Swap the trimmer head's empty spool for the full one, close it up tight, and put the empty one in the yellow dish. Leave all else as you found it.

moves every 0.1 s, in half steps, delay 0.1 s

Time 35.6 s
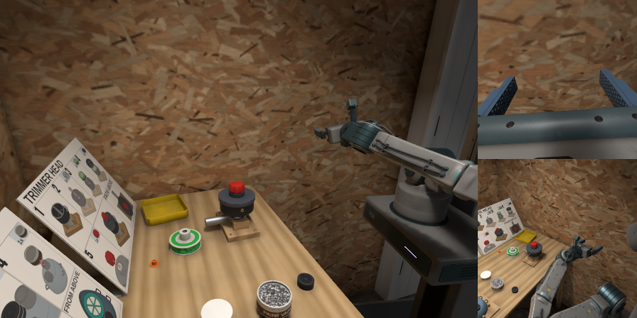C520 R580556488492511599597479510110e634564358

hold
B505500505
B518500518
B532501533
B538501539
B531501532
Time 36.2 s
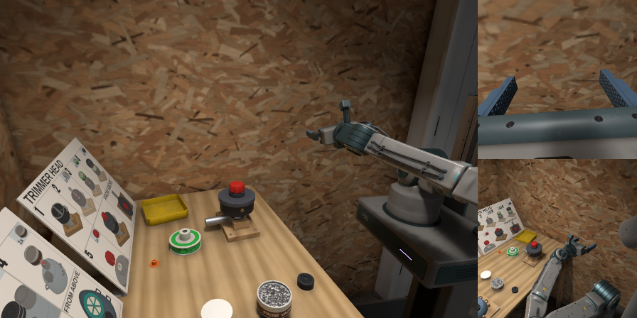C520 R569556481486511598596479516110e632564356

B516500517
hold
hold
hold
hold
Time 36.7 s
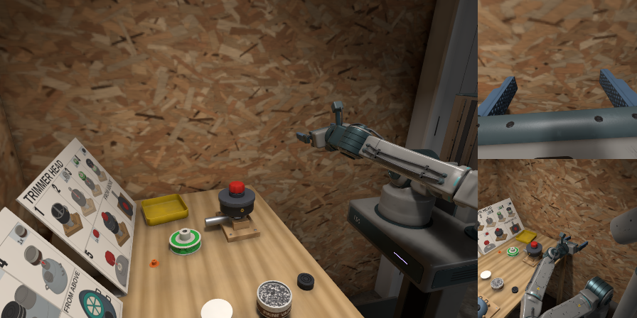C520 R562556476482511598596479520110e630564353

hold
hold
hold
R493490495495494502500e517466506
R485476490490484505497e541426515
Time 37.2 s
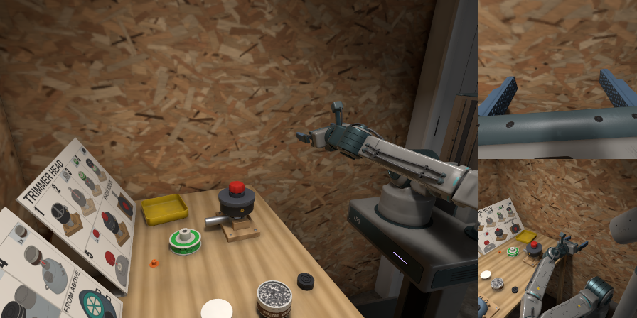C520 R562556476482511598596479520110e630564353

R470454482478468509500e574376536
R458438476466454511496e601338568
R452438486456450514500e606316606
R451446499451450516500e597314645
R457458507455458513500e578350651
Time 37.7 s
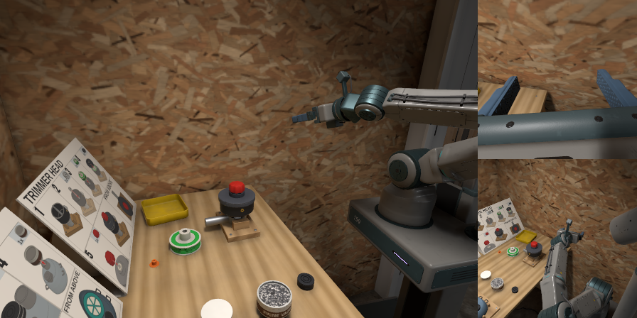C520 R552542472448534578583499556103e650529368

R476478506474476507500e534426585
Re498490510
Re484516475
Re482522470
R499500504496498500496e480512480
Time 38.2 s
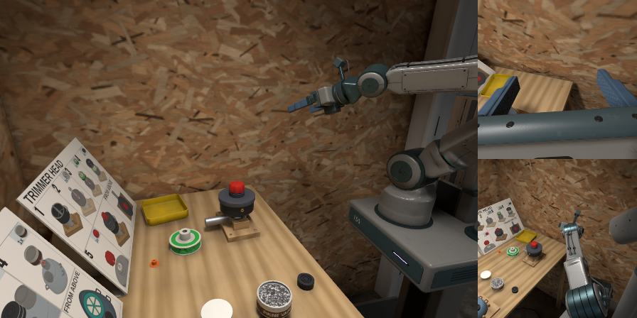C520 R548538472435543563573513567103e658511385

R477500511476490502500e492454548
R453498523451480505500e498398630
R455502530449480504500e497406633
R475502514e495454571
Re499490519
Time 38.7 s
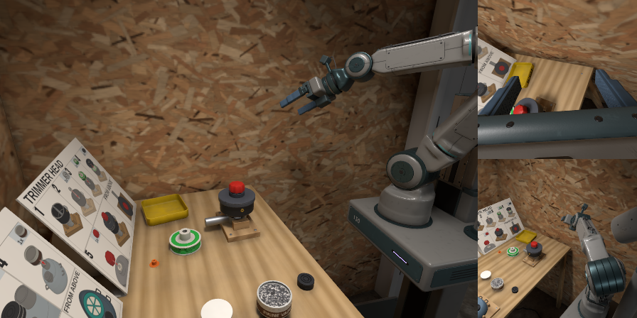C520 R540538477428556540565535568099e655498402

R501498496500500500500
hold
hold
R492496499491502501500
R480492501480504503497e479486516
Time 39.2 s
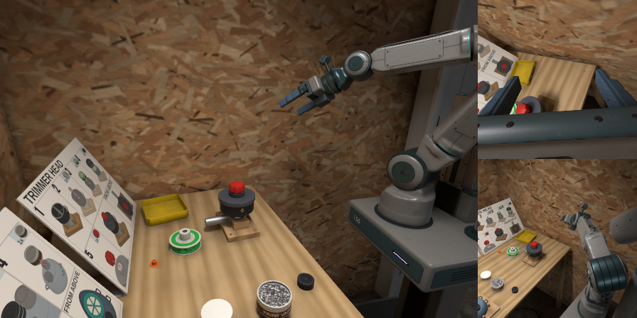C520 R540538477428556540565535568099e655496404

R460488504459508506500e464474540
R444482502440512507500e459458576
R432482500421520505500e447452606
R423488499411528499496
R420498491407536491500
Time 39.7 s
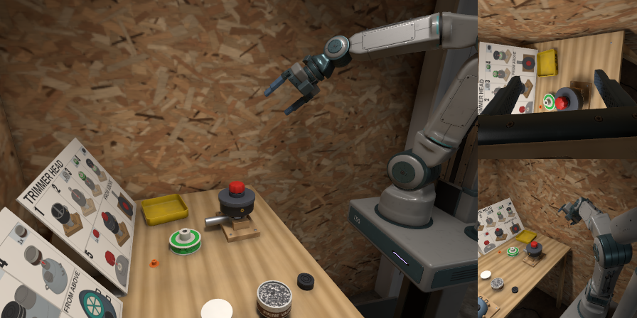C520 R527534477429568516569565532092e646488419

R425506485410542483500
R432516481415548477500
R438526477419554470495
R445536471426560464500
R450540468434564458500
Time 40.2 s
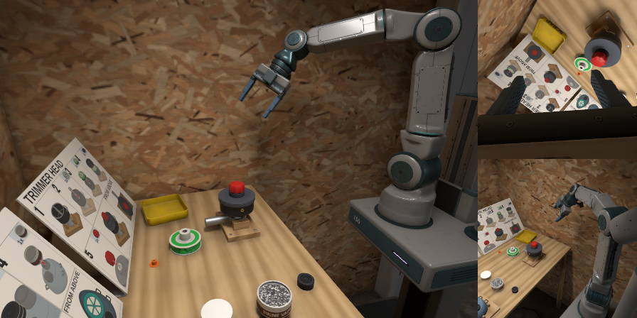C520 R508538472443581484576543451087e625483448

R458546465442570455500
R463552463448574451495
R471554459455578449500
R476556461461580449500
R482556461470584450500
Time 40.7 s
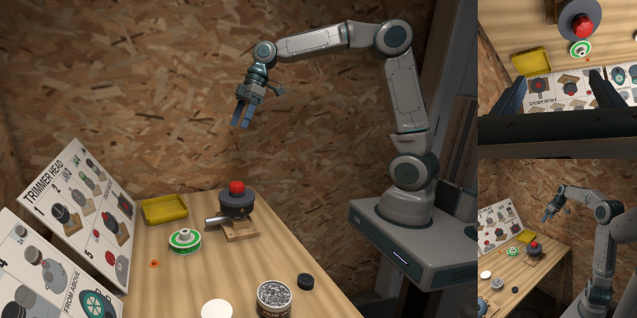C520 R498551463466589471528481406082e606488466

R488554463476586450496
R492548465482588452500
R496546466487590455500
R497542467492594459500
R499540468498596461495e467512479
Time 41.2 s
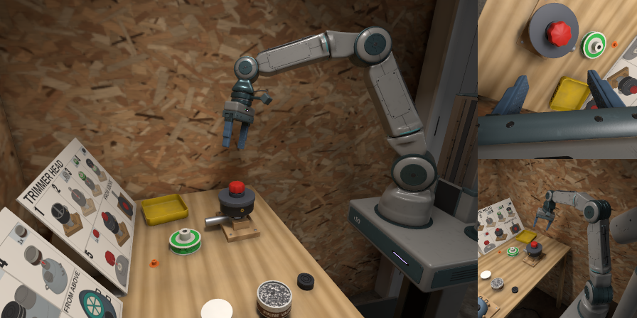C520 R495565453484595474442469424078e592493465

R500534470501596464500
R501528475504598467500
R503522475506598472500
R503518475507600477496
R503512480510600480500
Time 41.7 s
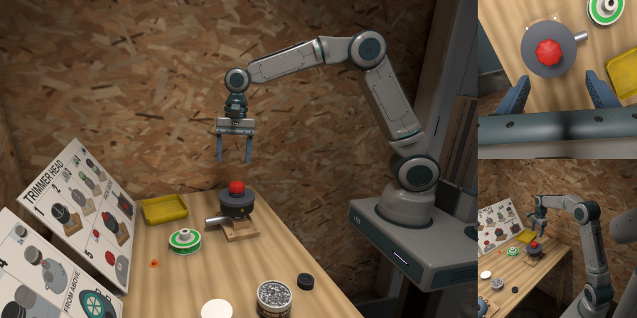C520 R495573446494599485400495501069e584496457

R505508481511600483500
R507504481511602487500
R508500484512600492500
R509498486510588495500
R508496490508572496497
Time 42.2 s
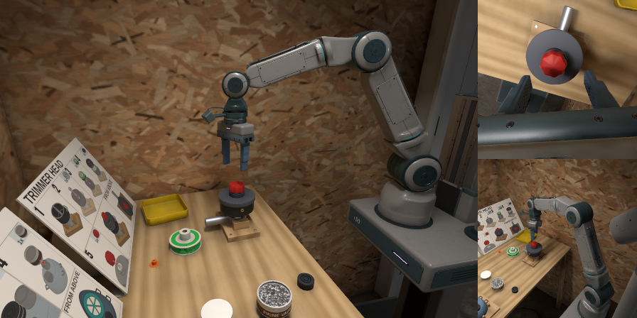C520 R497575441498600496440502580069e583496447

R505496493505550498500
R501498496503532499500
R503500499503516499500e499500504
hold
hold
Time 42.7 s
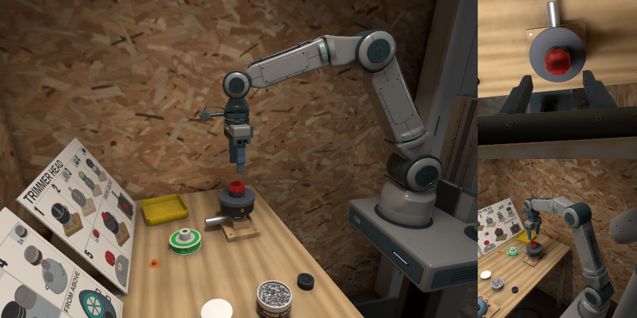C520 R498574439500600500471500596066e584496444

hold
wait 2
R500510500
R498522499
R498542499
R498558499
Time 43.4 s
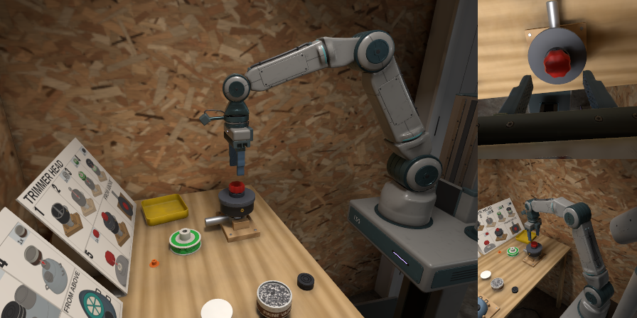C520 R498577439500600500471500596066e583496444

R500560500
R500552500
R502538501
R500526500
R500512500
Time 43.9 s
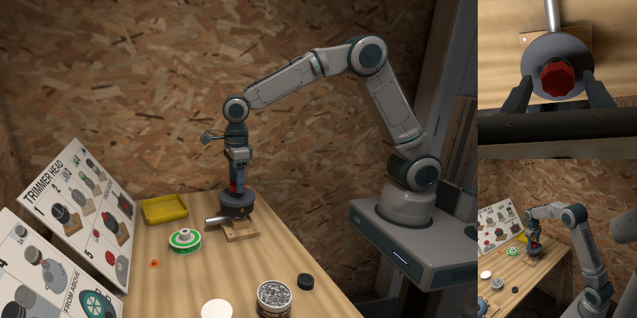C520 R498591439500600500471500596066e579498443

hold
hold
R500500500500500500460
R500500500500500500460
R500500500500500500460
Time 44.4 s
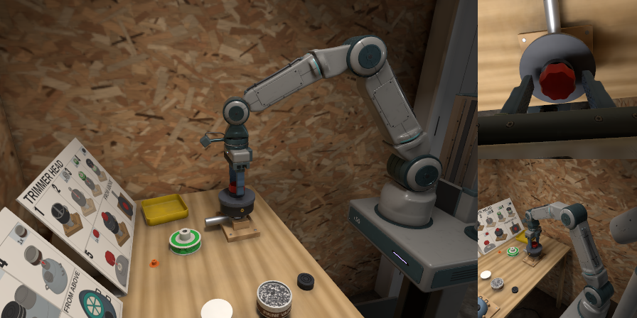C520 R498592439500600500471500596049e578499443

R500500500500500500490
R500500500500500500490
R500500500500500500490
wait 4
R500500500498470499500
R500500500498436499500
R500500500498410499500
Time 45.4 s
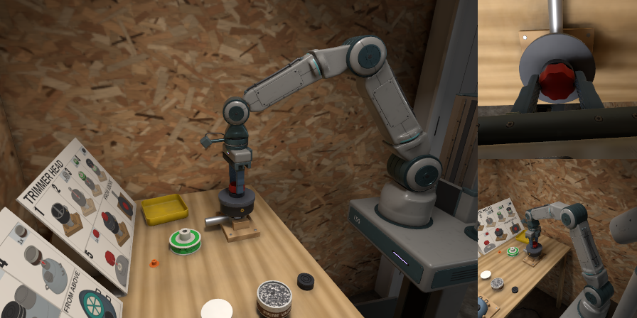C520 R498592439500600500457500590046e578499444

R500500500498394499500
R500500500498386499500
R500500500496382499500e496504533
R500498500496382499500
R500498500497384497500
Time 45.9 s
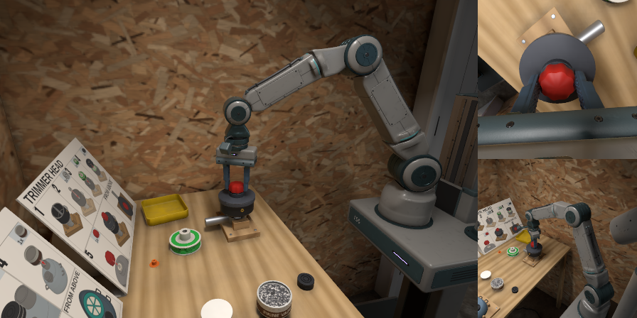C520 R498592439499600500401499512046e578499449

R497498501499384497500
R497498501499384497500e492508531
R497498501499382497500
R497498501501382498500
R496498500500384500500
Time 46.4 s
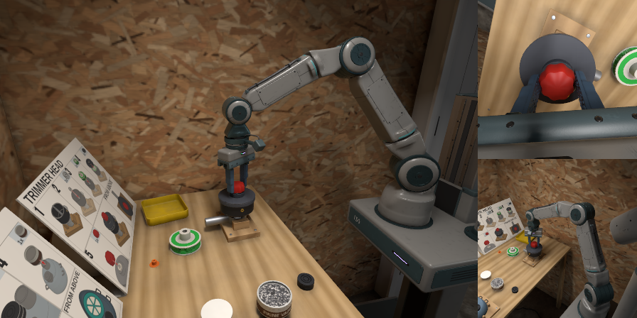C520 R498592439500600499443500418046e577500457

R496498499500384500500e492510531
R496498499500384500500
R496498499498382499500
R494498498498382499500
R494498498498384499500
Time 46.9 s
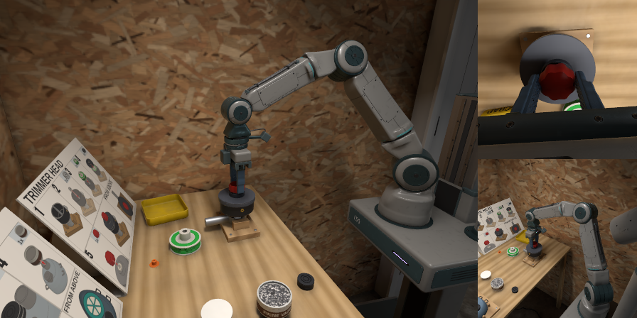C520 R498592440501600501545500411046e576502465

R495498496497384501500e492516538
R495498496496382500500
R497498497496382499500
R497498497496384499500
R498498495496384499500e487526540
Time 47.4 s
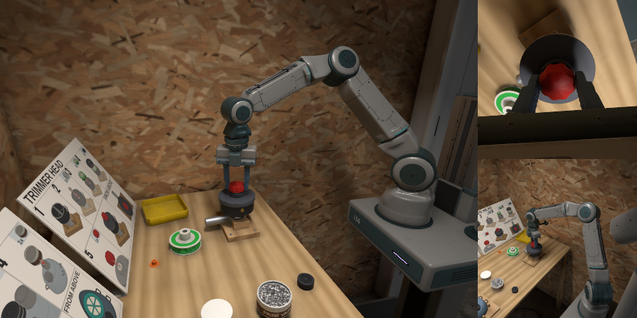C520 R498592440500600501599501487046e574506473

R498498495498382499500
R498498495499382497500
R498496495499384497500
R500496496499384497500e484536537
R500496496498382499500
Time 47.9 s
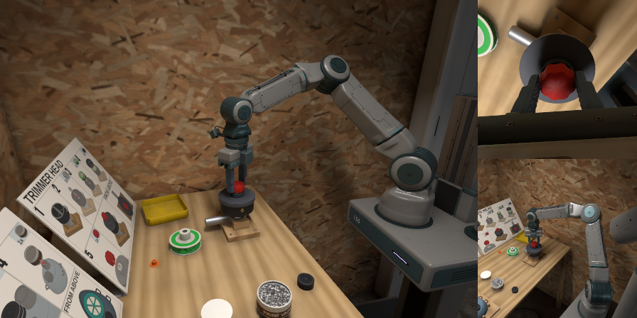C520 R498592440500600500550500587046e572513483

R499496497498382499500
R499496497498386499500
R499496497498406499500
R499496497498430499500e489526519
R499496497498462499500
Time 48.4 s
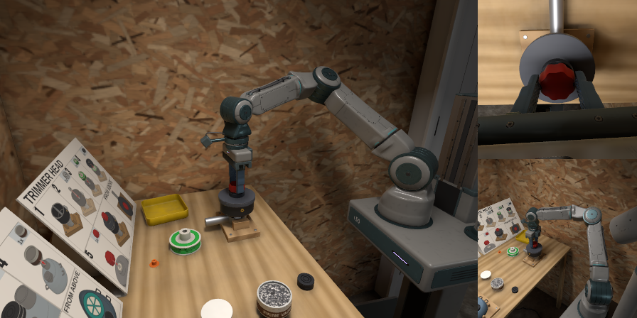C520 R498592439500600500456499590046e568521490

hold
R499496497498498499500
hold
hold
R499496497498502499512
hold
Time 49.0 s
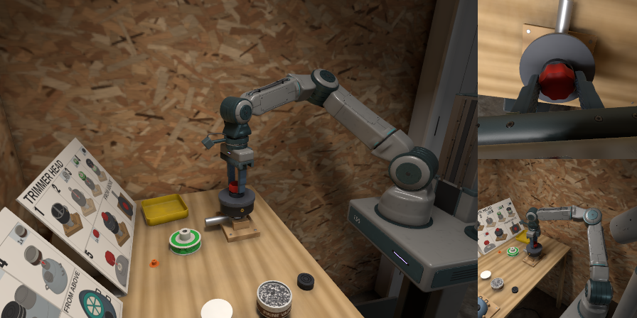C520 R498592439500600500446499584046e567523492

hold
R500500500500500500500
R500502500500504500500
R500500500500530500500
R500500500500560500500
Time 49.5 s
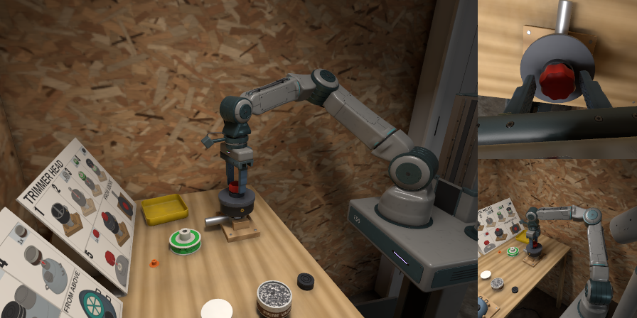C520 R498591439500600500448500585058e567523492

R502500501500588500500
R502500501500606500500e512472474
R500500500500614500500
R500500500500616500500
R500498500503616499500
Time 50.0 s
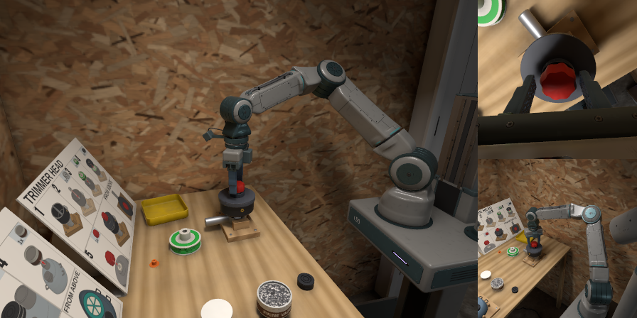C520 R498591439499600500536500593058e570516486

R502500501503616499500e508474467
R500500500500616500500
R500500500500616500500
R500498500502616501500
R501500498502616501500
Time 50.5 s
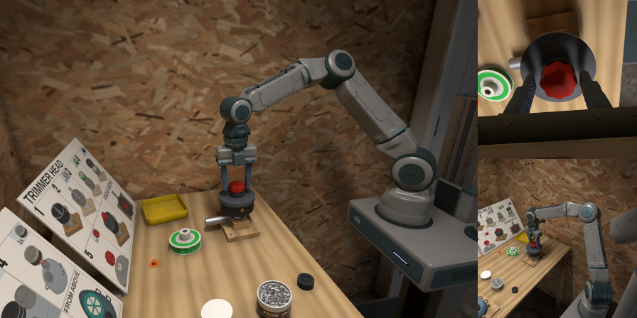C520 R498591439500600500599500513058e573509477

R502500501500616500500e507484471
R500500500500616500500
R499500502500616500500
R500498500502616501500
R500500500503616499500
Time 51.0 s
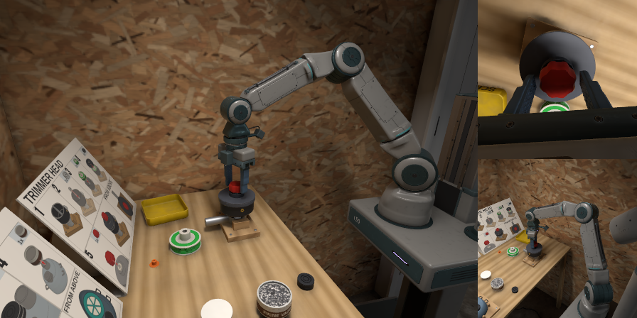C520 R498591439500600500558500419058e575504467

R500500500501616498500e504492474
R500500500500616500500
R502500501502616501500
R501500498502616501500
R501500498500616500500e504494478
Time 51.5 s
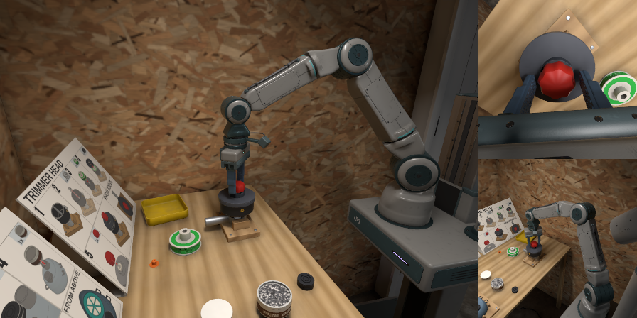C520 R498591439500600500456500410058e577501459

R500500500500616500500
R499500502502616501500
R500500500502616501500
R500500500502616501500
R500500500502616501500
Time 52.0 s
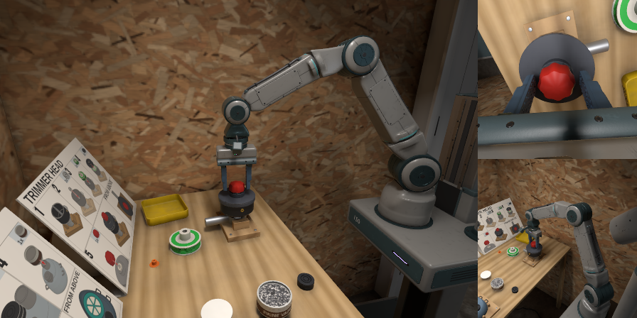C520 R498591439500600500400500496058e578499452

R500498500500616500500e503498482
R500498500500616500500
R499500502502612501500
R501500498502594501500
R501500498502570501500
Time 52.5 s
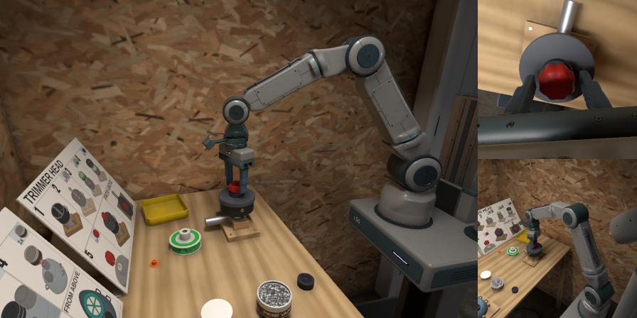C520 R498591439500600500446500584058e578499445

R501500503500538500500
hold
hold
hold
R500500500500500500460
R500500500500500500460
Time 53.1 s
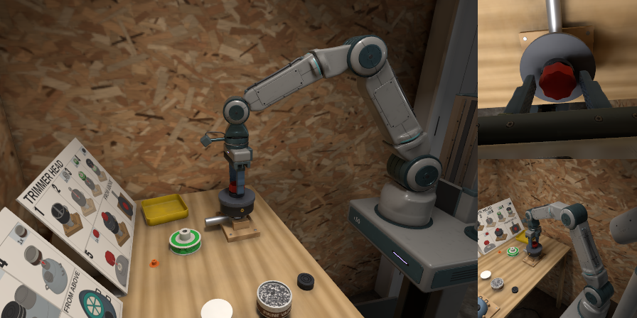C520 R498591439500600500468500595058e579499443

R500500500500500500460
R500500500500500500490
R500500500500494500490
R500500500500470500490
R500500500500440500500
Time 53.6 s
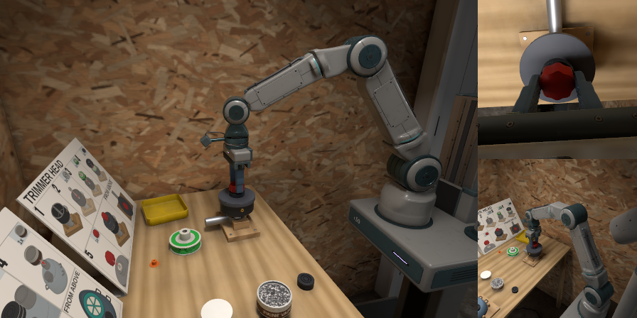C520 R498591439500600500464500593044e579499443

R500500500500412500500e497500525
R500500500500394500500
R500500500498386499500
R500500500498384499500
R500500500498384499500
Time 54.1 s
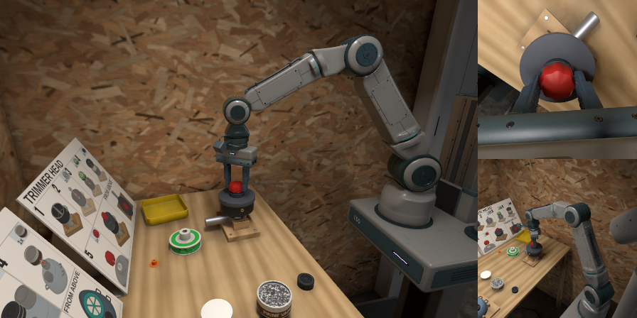C520 R498591439500600500405500531044e578499448

R500500500498384499500
R498500499498384499500e494506532
R498500499498384499500
R498500499498384499500
R498500499500384500500
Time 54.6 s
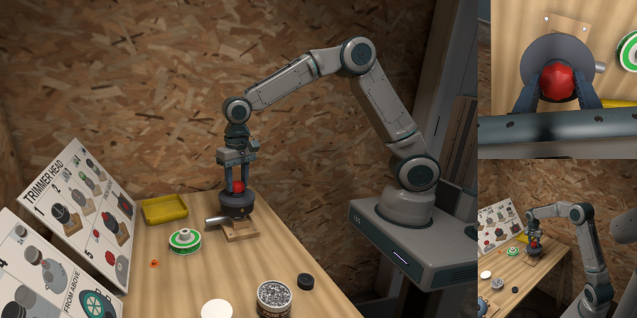C520 R498591439500600500427500431044e578500456

R498500499498384499500
R498500499498384499500e494510534
R498500499498384499500
R496500499497382501500
R496500499497382501500
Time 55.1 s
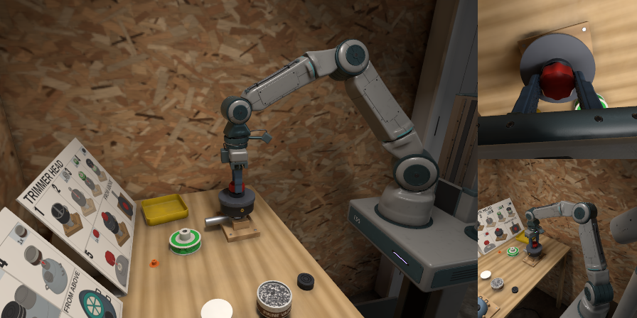C520 R498591439501600501526501403044e576502463

R499500497498384499500
R499500497498384499500e492518540
R499500497496384499500
R499500497496384499500
R499500497499384497500
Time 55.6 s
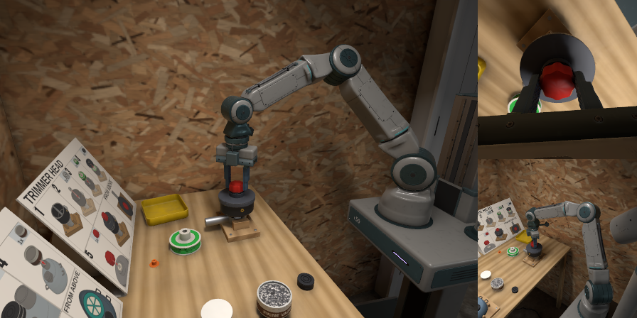C520 R498591440499600501597501477044e575505472

R499500497499384497500
R500500496499382497500e485530539
R500500496499382497500
R501500496499384497500
R501500496500384500500
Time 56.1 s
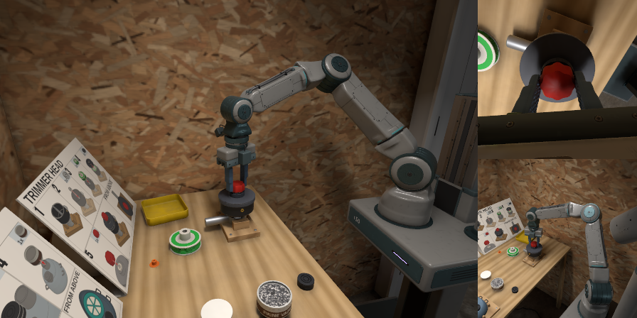C520 R498591440500600500566500575044e572512481

R501500496500384500500e485534533
R501500498500384500500
R501500498500386500500
R501500498500406500500
R501500498500430500500
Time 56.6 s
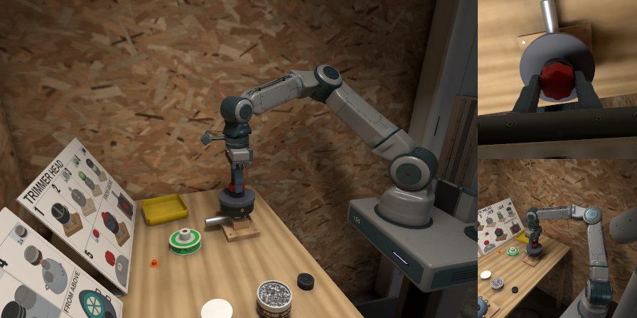C520 R498591439499600500468500595044e569520490

R501500498500462500500
hold
R501500498500498500500
hold
R501500498500500500514
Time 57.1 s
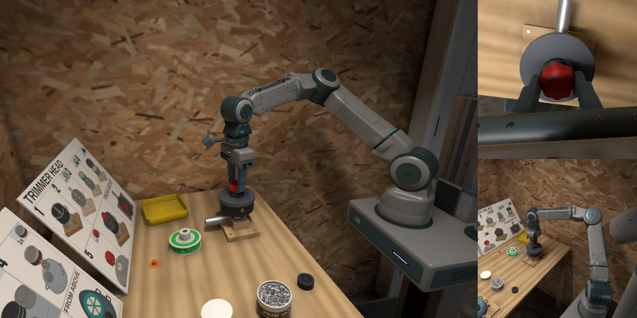C520 R498591439499600500447499585044e568522492

hold
hold
hold
R500500500500504500500e497506503
R500500500500530500500
R499500502500560500500
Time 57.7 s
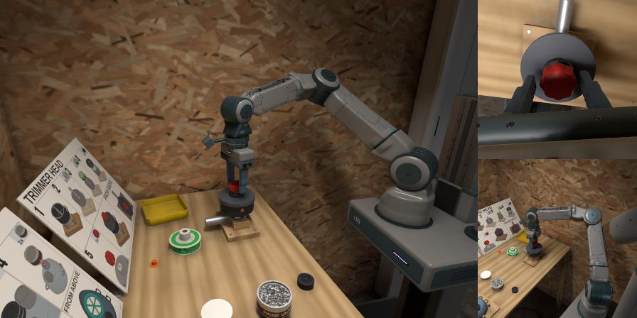C520 R498591439499600500448499585058e568523492

R500498500500588500500
R500498500500606500500
R500500500500614500500e511470472
R500500500500616500500
R500500500500616500500
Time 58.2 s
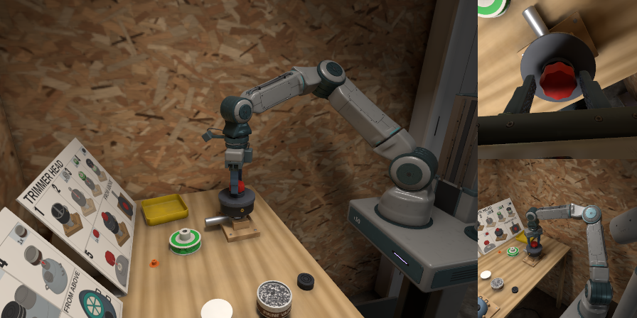C520 R498591439499600500526500597058e570516486

R500498500500616500500
R500498500500616500500
R500500500501616498500e508478467
R500500500503616499500
R500500500502616501500
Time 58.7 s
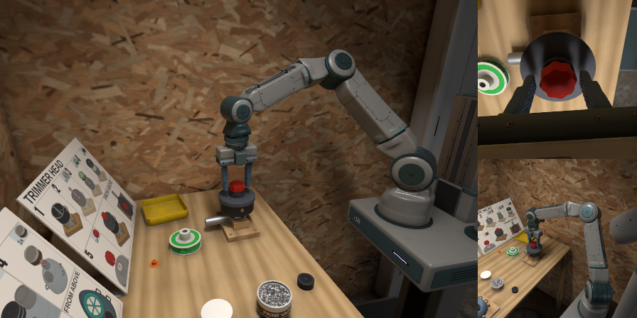C520 R498591439500600500597500523058e573508477

R502498501502616501500e509482469
R502500501500616500500
R499500502500616500500
R500500500500616500500
R500500500502616501500
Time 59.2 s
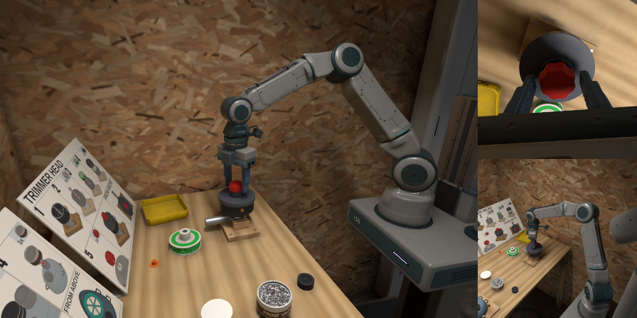C520 R498591439500600500567500425058e576503468

R500500500501616498500
R499498497500616500500e503494475
R500498500502616501500
R501500503502616501500
R500500500500616500500
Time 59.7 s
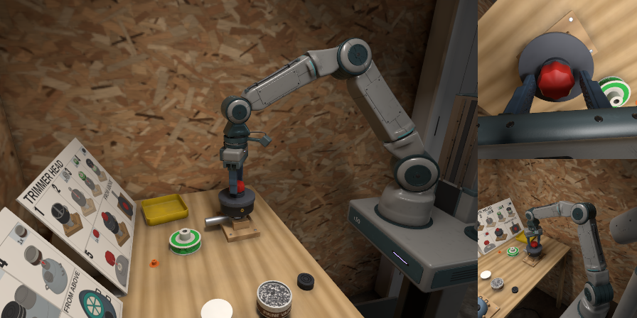C520 R498591439500600500466500406058e577501459

R500500500500616500500
R500500500500616500500
R500500500502616501500e501496479
R500500500502616501500
R499500502500616500500
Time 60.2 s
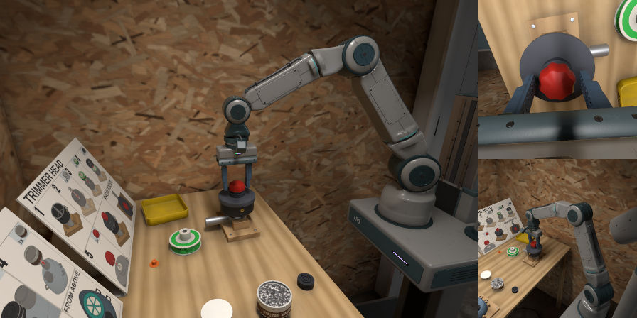C520 R498591439500600500401500485058e578499452

R499498497500616500500
R498498499502616501500
R500500500502612501500
R502500501500594500500
R500500500500568500500e499500491
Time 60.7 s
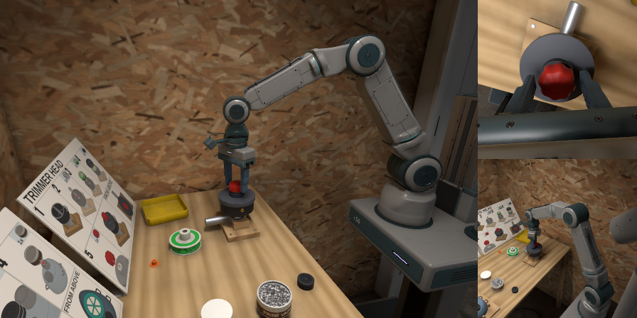C520 R498591439499600500439500579058e579499445

R500500500501538498500
hold
hold
hold
R500500500500500500460
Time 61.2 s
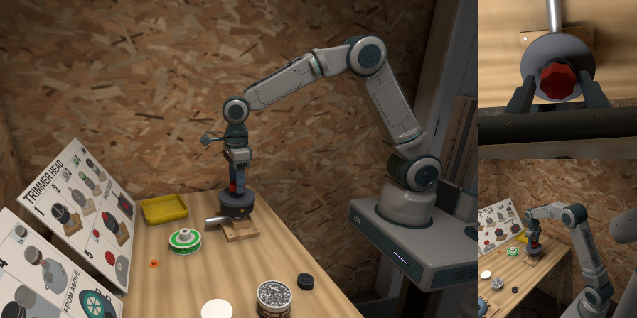C520 R498591439500600500468500595058e579499444

R500500500500500500460
R500500500500500500460
R500500500500498500490
R500500500500494500490
R500500500499470502490
